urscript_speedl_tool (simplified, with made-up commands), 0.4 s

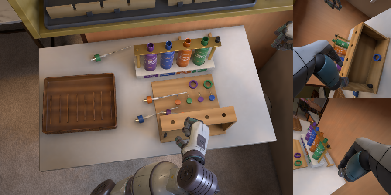R 481 926 541, -23 95 20, -72 -31 62, 0, tips 19 46 152, 27 62 154, 9 55 85. L 127 979 222, -36 86 37, -48 17 -86, 24, tips 22 -27 153, 22 -88 155, 9 -54 93. Base. Camera 1195, 0 94 34, 100 0 0

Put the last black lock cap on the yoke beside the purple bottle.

right: speedl(in_tool([0.000, 0.000, 0.000, 0.00, 0.00, 0.00]), a=5)
right: rq_move(255)
right: set_thumb([0.000, 0.000, 0.000])
right: set_index([0.000, 0.000, 0.000])
right: set_middle([0.000, 0.000, 0.000])
left: speedl(in_tool([0.144, 0.070, 0.057, -0.23, -0.61, 0.02]), a=5)
left: rq_move(204)
left: set_thumb([0.000, 0.000, 0.000])
left: set_index([0.000, 0.000, 0.000])
left: set_middle([0.000, 0.000, 0.000])
set_base([0.000, 0.000, 0.000])
